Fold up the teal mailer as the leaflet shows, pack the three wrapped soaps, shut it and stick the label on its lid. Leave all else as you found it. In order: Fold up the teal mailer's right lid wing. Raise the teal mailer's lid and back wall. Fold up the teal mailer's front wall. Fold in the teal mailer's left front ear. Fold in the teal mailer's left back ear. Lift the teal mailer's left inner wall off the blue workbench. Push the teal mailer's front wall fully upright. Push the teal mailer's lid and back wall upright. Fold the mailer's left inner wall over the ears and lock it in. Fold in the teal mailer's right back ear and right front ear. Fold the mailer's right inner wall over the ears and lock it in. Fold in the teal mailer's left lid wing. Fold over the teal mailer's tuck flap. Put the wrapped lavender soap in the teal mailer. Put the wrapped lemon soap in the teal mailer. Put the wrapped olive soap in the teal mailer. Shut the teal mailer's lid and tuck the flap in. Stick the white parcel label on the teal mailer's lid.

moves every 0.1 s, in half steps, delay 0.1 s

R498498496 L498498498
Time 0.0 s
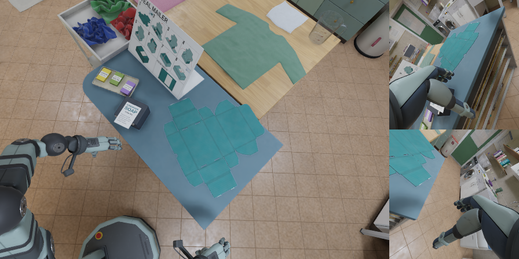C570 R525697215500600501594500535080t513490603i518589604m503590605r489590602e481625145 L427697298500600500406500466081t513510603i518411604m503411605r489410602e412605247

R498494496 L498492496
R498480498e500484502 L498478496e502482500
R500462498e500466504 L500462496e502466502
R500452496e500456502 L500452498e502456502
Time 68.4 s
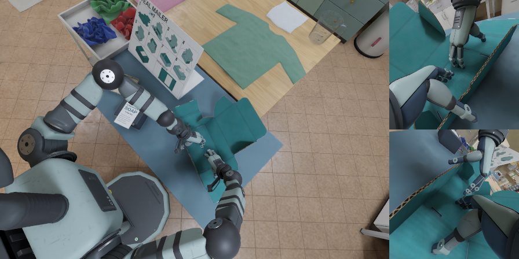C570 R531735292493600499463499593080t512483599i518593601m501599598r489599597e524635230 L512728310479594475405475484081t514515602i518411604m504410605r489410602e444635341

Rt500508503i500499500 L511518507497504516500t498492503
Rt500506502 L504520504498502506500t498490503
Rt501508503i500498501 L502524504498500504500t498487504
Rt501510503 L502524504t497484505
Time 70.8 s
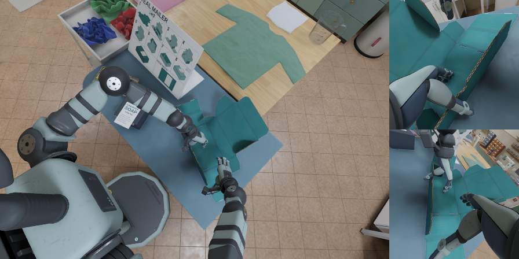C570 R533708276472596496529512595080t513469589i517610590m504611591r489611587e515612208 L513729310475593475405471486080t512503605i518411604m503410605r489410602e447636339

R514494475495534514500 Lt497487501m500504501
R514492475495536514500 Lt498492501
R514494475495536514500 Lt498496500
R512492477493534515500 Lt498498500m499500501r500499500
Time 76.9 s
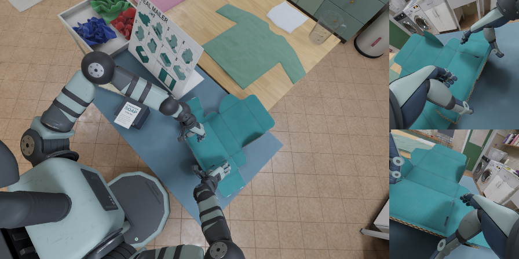C570 R532725289481588544595504532080t512469589i517610590m504611591r490610588e522624219 L510710316475594477404473495061t513504604i518431605m503430605r490431602e436622342

Rt501500500 L487486543503532482500t500497500i500501500m500501500r499500500e464508537
L487490545503532482500t500497499i500499500
L487490547505532482500t500492500
L487492547503534482500t500490500
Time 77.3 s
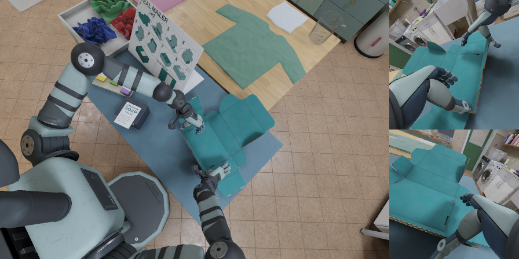C570 R532725289481588544595504532080t513469589i517610590m504611591r490610588e522624219 L508707326484597484402486516054t513498605i518432605m503431605r489431602e428623349

L485494547501534482500t500490500i500506499m500504499
L483496549501534482500t500501500i500500499m500501500
L482496551501534484500t500501500i500499500
L480498552499534484500t499500500
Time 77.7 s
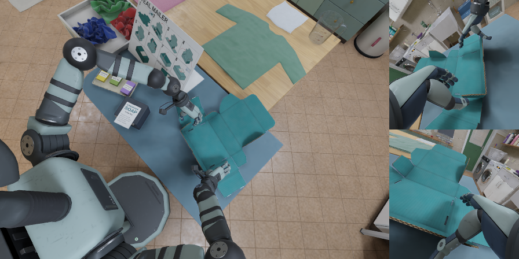C570 R532725289481588544595504532080t513469589i517610590m504611591r490610588e522624219 L505706336493599489408499540045t513491605i518434605m503433605r489431602e421626354

L478500554497534484500m500499500
L478502556497534486500t500498500
L476504558497534488500
L474506558497534488500
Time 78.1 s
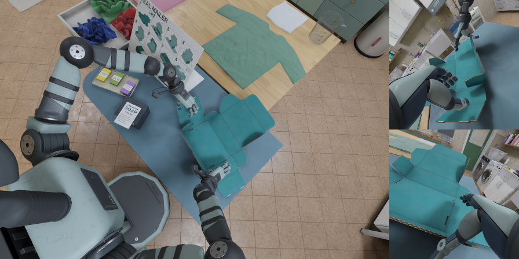C570 R532725289482588544595504532080t513469589i517610590m504611591r490610588e522624219 L501706348501599488422509562046t512490605i518432605m503432605r489431602e418631358

L474506558495534486500
L474506558495534486500
L476508556495534488500
L477510550495532490500
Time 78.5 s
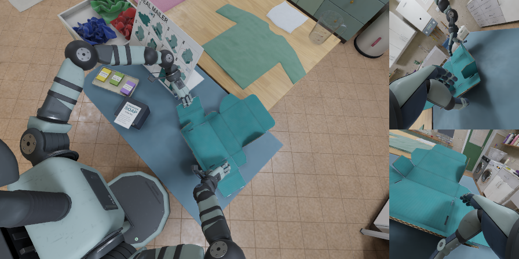C570 R531725289482588544595504532080t513469589i517610590m504611591r490610588e522624219 L495708362508598483444518581046t513490605i518432605m503432605r489431602e419639360

L481516539493526490500
L486522529493518490500
L489530517491512493500
L492536505489506493500
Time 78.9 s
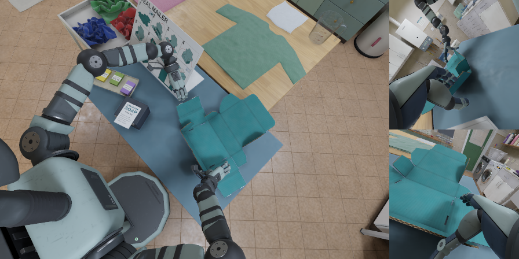C570 R532725289482588544595504532080t513469589i517610590m504611591r490610588e522624219 L492712369511597477458526587046t513490605i518432605m503432605r489431602e422650361

L496540498490502495500
L500540496490500495500
L500528494
hold
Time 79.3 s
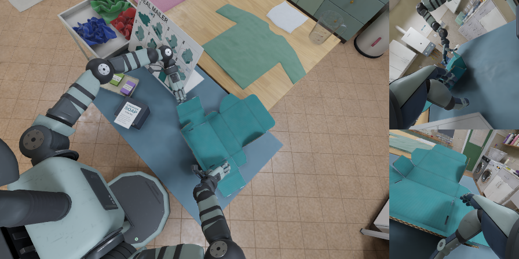C570 R532725289481588544595504532080t513469589i517610590m504611591r490610588e522624219 L492720369515594470460534585046t513490605i518432605m503432605r489431602e424661361

L498498496500500498500
hold
hold
hold
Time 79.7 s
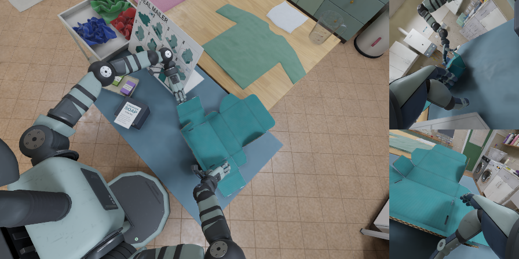C570 R532725289482588544595504532080t513469589i517610590m504611591r490610588e522624219 L492720369515594469460534585046t513490605i518432605m503432605r489431602e424661361

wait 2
L496496494
hold
L496496494
hold
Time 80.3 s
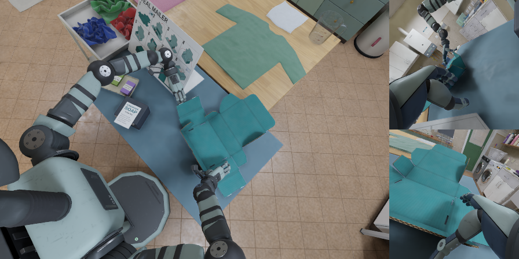C570 R532725289482588544595504532080t513469589i517610590m504611591r490610588e522624219 L492720369515594469460534585046t513490605i518432605m503432605r489431602e423660361

hold
L490476497504496504500t500501500i500498500m500498500r500499500
L482456497508494505500t500505500i500495500m500494500r500495500
L478446496512492505500t500508500i500492500m500491500r500492500
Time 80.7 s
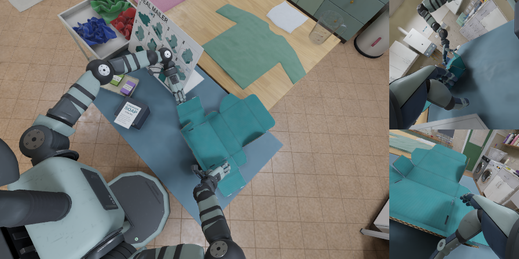C570 R532725289481588544595504532080t513469589i517610590m504611591r490610588e522624219 L490716369514595473458531585049t512491605i518430605m503430605r489430602e420653363

L479450489511490507500t500511500i500490500m500489500r500489500
L489456481509486509500t500511500i500489500m500489500r501489500
L500468472509480509500t500511499i500489499m500489500r501491500
L511478457507474512500t500509498i500491499m500490500r500491500
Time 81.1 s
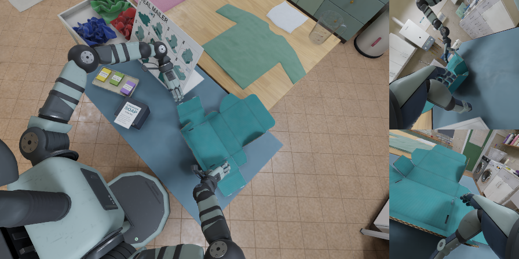C570 R531725289482588544595504532080t513469589i517610590m504611591r490610588e522624219 L488708366511597480449523583072t512503605i518418605m503418605r489418602e414638362

L520482446505470512500i500494499e487462491
L528486440505466512500r500496500e493468490
L530490438505464514500e501474490
L532492436505464514500e509474487
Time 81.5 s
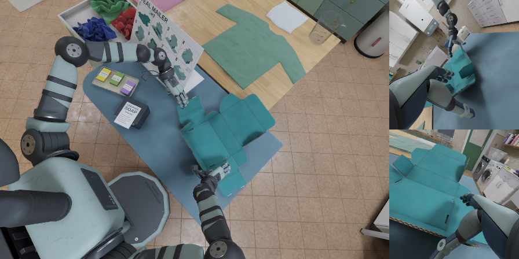C570 R531725289482588544595504532080t513469589i517610590m504611591r490610588e522624219 L494705354505599486427513567081t512510603i518411604m503410605r490410602e411630360

L532494436505464512500
L530496438503464510500
L528498440501462510500
L528500442501462508500
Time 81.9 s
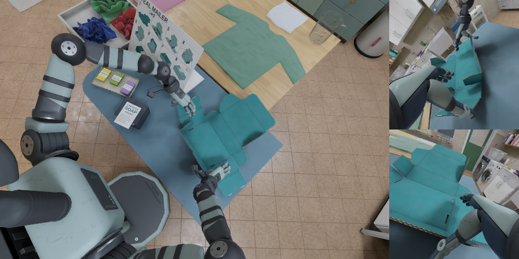C570 R532725289481588544595504532080t513469589i517610590m504611591r490610588e522624220 L499704343501599488413506548081t512510603i518411604m503410605r490410602e414626357

L526504442500462506500
L524508444498462506500
L522510446496462504500
L520514448494462502500
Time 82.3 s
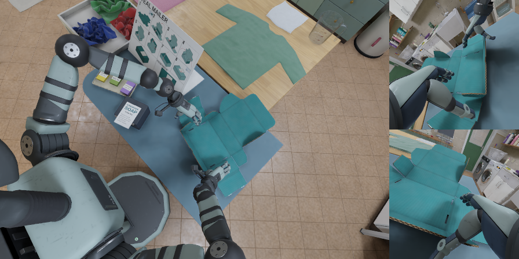C570 R532725289481588544595504532080t513469589i517610590m504611591r490610588e522624220 L505705331498599487402501522081t512510603i518411604m503410605r490410602e421623353

L518518449494462500500
L518520449494462500500
L517520451496462500500
L517520453496462498500
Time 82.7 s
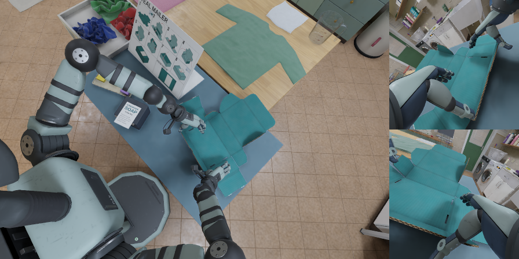C570 R532725289482588544595504532080t513469589i517610590m504611591r490610588e522624220 L510709320502599483400500494081t512510603i518411604m503410605r490410602e429623348

L515524455494466498500
L512538467496476500500
L507550481498484500500e537540489
L504560496
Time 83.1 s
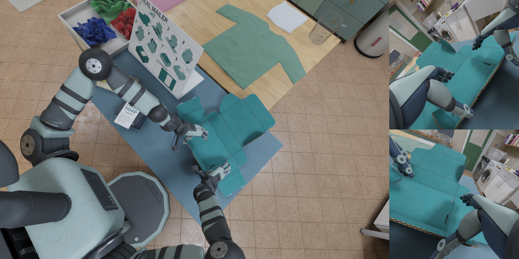C570 R532725288481588544595504532080t513469589i517610590m504611591r490610588e522624220 L514718312506598481404500471081t512510603i518411604m503410605r490410602e439628343

L502560502498498502500
L511540507497502508500
L519516511495504514500
L521508513494506524500
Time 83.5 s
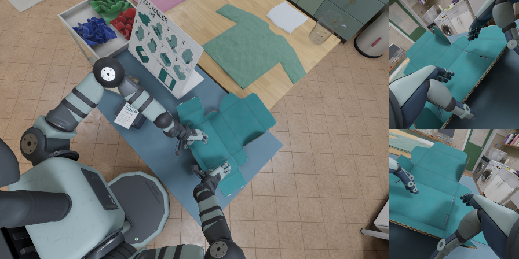C570 R532725289481588544595504532080t513469589i517610590m504611591r490610588e522624219 L516727313502598479404495471081t513511603i518411604m503410605r490410602e443634343

L517508509492508533500
L513508507490506535500
L510508505490506531500t500498501
L504508504491504521500
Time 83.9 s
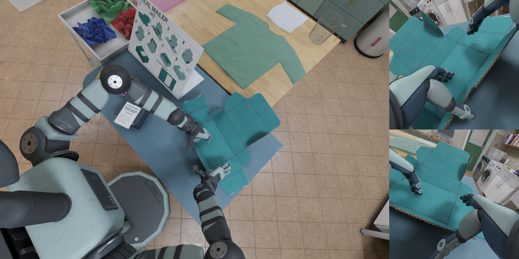C570 R532726288481588544595504532080t513469589i517610590m504611591r490610588e522624219 L519728314478594473407472477081t513511603i518411604m503410605r490410602e449637337

L498506500497502510500
L494510498498502506500
L494514498
L494514498498500504500t500497501
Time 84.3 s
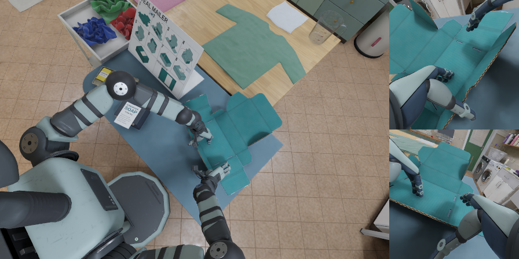C570 R531725288482588544595504532080t513469589i517610590m504611591r490610588e522624220 L519729315472591471408465480081t513512603i518411604m504410605r490410602e451638335

Lt500496501
hold
Lm499500501r499499499
R500496500
R502478494 L492514499496500506500t500497500
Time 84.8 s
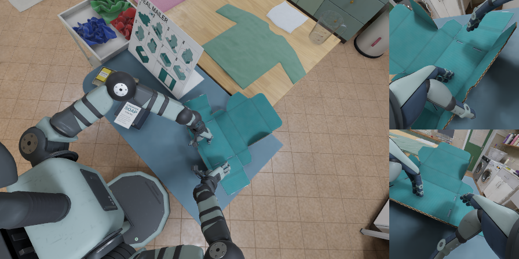C570 R531725288482588544595504532080t513469589i517610590m504611591r490610588e522624219 L519729315472592471408465479081t513510603i518411604m504411605r490411602e451638335

R503458486 L490514497497500508500
R507450481502498502500 L488514495495500510500t500496501
R511454481504498504500 L483516493495500510500r500499500
R525468480509494509500 L475516488497500510500t500500501
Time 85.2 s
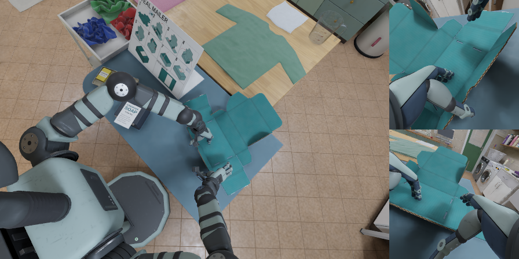C570 R533717285481587545594504533080t513469589i517610590m504611591r490610588e519618211 L519729315470591470409464480081t513508603i518411604m504410605r489409601e451638335

R537480479513490513500 L467518482t499501500r500500501
R547488479517488517500 L462518477497498508500t499503499r500501501
R551492480519486519500 L458520473m499507504
R553496488521486519500 L456520475497496510500m499509504
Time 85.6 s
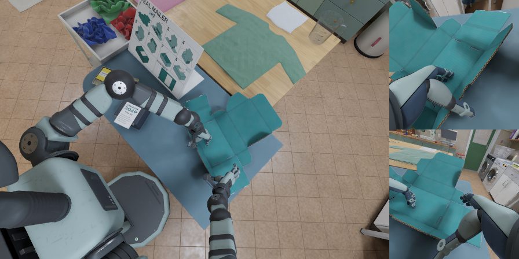C570 R541713281468580551591510540080t513469589i517610590m504611591r490610588e521624196 L516728312471591470409464478081t513509603i518411604m503404603r489409602e449636337

R554498498521486519500 L454520477497496510500t500501500m499510504
R555502512519484517500 L454520479m499511504
R556504522519484517500 L456520479495498510500m498511504
R556506534519484517500 L456520477495496510500m498510503
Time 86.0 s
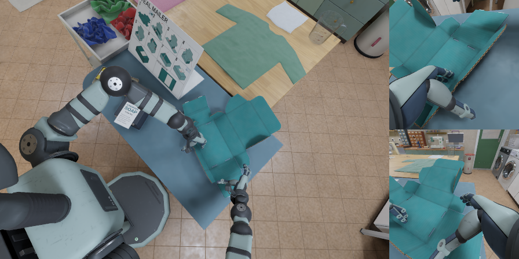C570 R553713282452567557584515552080t513469589i517610590m504611591r490610588e526635195 L510728308472591469410464476081t512511603i518411604m504408605r489410602e447634338

R557508542521484517500 L454520477497496510500m498509503
R557508546521482517500 L454520477497496510500
R553508544519484515500 L456518479m498504502r499503501
R532506528513490509500 L465518484m498503501
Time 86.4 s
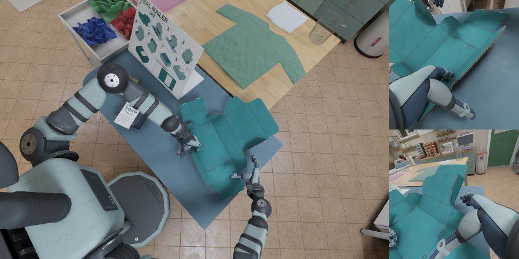C570 R566714292436549559573517566080t513469589i517610590m504611591r490610588e530653206 L504729303473591468411464473081t512510603i518411604m503413606r490407601e445632339

R511502509504498504500 Lm499502501r499504501
Lr499504501
Lm499501500r499504501
Lm499499500
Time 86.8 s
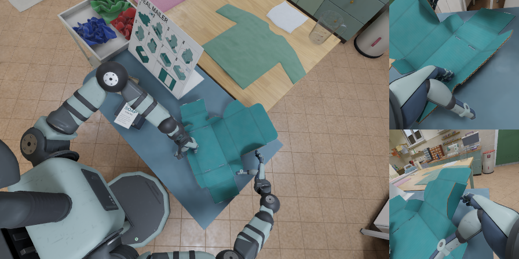C570 R567715293434547559572517568080t513469589i517610590m504611591r490610588e531657208 L502729302472591468411463473081t512510603i518411604m503415607r490410602e445632339

Lm499497500r498502501
R498500502 Lm499496500r497501501
R496498502 L488518499496498506500m500495500r497500501
Lm500493499
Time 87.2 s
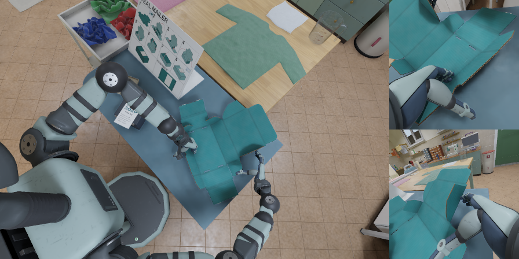C570 R567715293434547559572517567080t513469589i517610590m504611591r490610588e531657208 L502729302472590468411462473081t512510603i518411604m503416606r491412602e445632339

Ri501500500 Lm500492499r496499501
Lm500491499r496498501
Lm500490498
R493500490t500503503i500497503m500496503r500497503 Lm500490498r495498500
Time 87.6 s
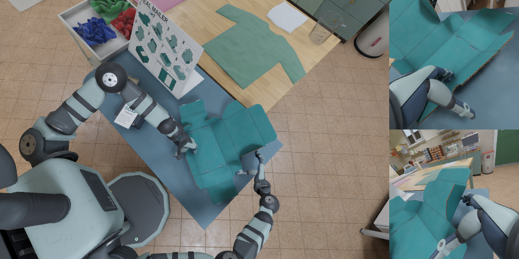C570 R567714293434547559572516567080t513469589i517610589m504611591r490610588e531656208 L502729302472591468411463472081t513510603i518411604m503414606r491411603e445632339

R486500471498498498500t500507506i500493506m500493506r500493506 Lm500489498
R479498461493492492500t500510508i500490508m500490508r500490508
R474494468487484483500t500508507i500496504m500497503r500495504 Lm501489498r495497500
R470492478482476475500t500504502i500498501m500499500r500496503e494448496 Lm501489498r495497500
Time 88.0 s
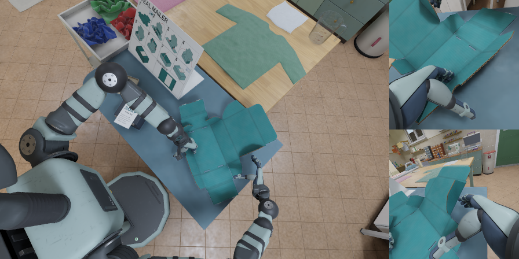C570 R563714286434554553569515570080t513477596i517602596m504603598r490602595e530650204 L502729302472591468411463472081t513510603i518411604m502413606r490411603e445632339

R467490484480472471500t500494495i500498501m500498501e492442505 Lm501488497r495497499e504522506
R467492486478472471500t500496497i500495503m500495503r500497502 Lr494497499
R467494488480472469500t500499500 Lm501489498
R467498492484470471500
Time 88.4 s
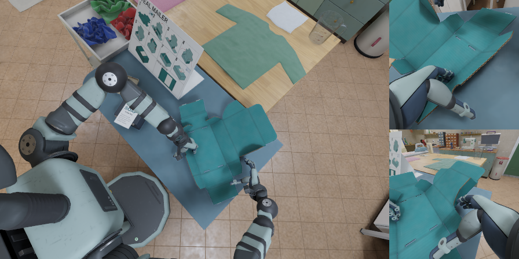C570 R556713281441576528555512583080t513475595i517598599m504599600r490599597e528637206 L502729302472590468411463473081t513510603i518411604m503411605r490411602e445633340

R468502496486468471500t500503502
R468506502488468473500t500503502
R466510508492466472500t500504502 Lr494497499
R467514514496464474500t500509504i500494502m500496501
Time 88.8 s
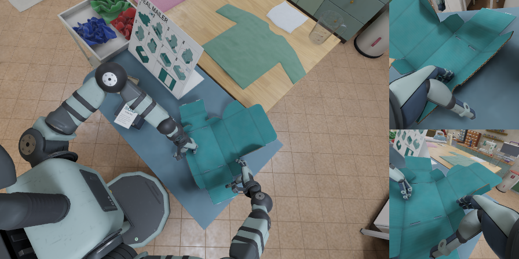C570 R549715281454588510535508593080t513480598i517597599m504598600r490599597e525629212 L502728302472590468411463473081t513510603i518411604m503410605r489410602e445633340

R467516518498462474500t499500500i501500500m500500501
R467520520500462474500t500503501i500499500m500499500
R467520520500462476500t500498500i500503499m500502500
R467522520500462476500t500499500 Lr496498500
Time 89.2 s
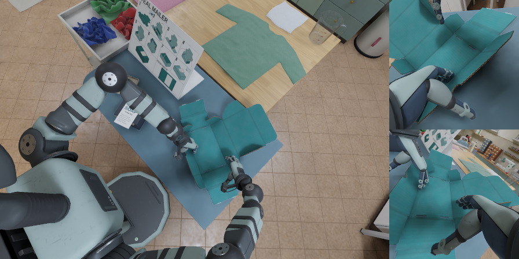C570 R542720285470595499509504600080t513482599i518596600m504598601r490599597e523626220 L502728302472591468411463472081t513510603i518411604m504410605r488409602e445633340

R467522520500460476500
R469526520502462478500 Lr497498500
R473534520503466482500 Lm501490499
R481544517503472486500
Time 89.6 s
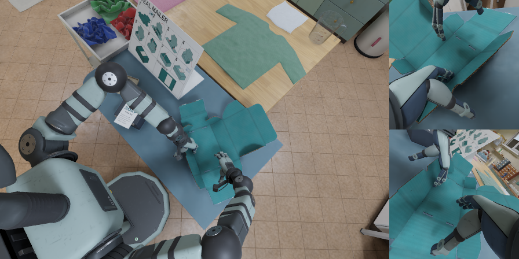C570 R537725288484599495485502599080t513481599i518597599m504599601r490599597e521627229 L502728302472591468411463472081t513510603i518411604m504410605r488409602e445633340

R487550515503478488500
R491546509503484492500 Lr498499500
R492536505 Lm500490498
R496528500500498500500 Lm499489498
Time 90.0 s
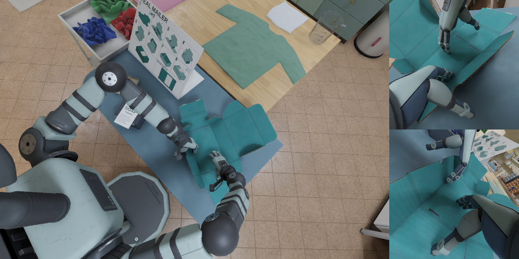C570 R535734290491600496474501596080t513481599i518597599m504598600r490599597e522632234 L502728302472591468411463472081t513510603i518411604m504411605r488409602e445633340

R496526498
R494530496 L492516501
R494532496 L496508502r499501501
L502498504496502506500m499491499r500502501
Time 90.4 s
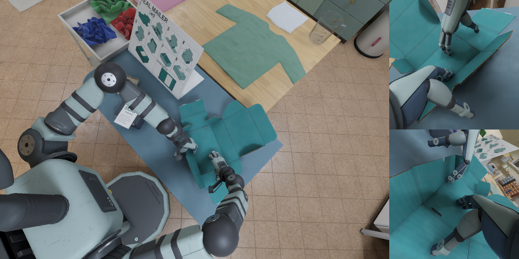C570 R535735290491600500474497596080t513480598i518597599m504598598r490599597e523634233 L501728302472590468412462472081t513510603i518411604m504408605r487407602e445633340

R496530496 L506488506496502502500m499492499
Rm499500503 L511486507500506494500m499495499r502501500
L509492509503510482500m500505500r502501500
Rt499502501m498500504 L507500512506514474500m500508501
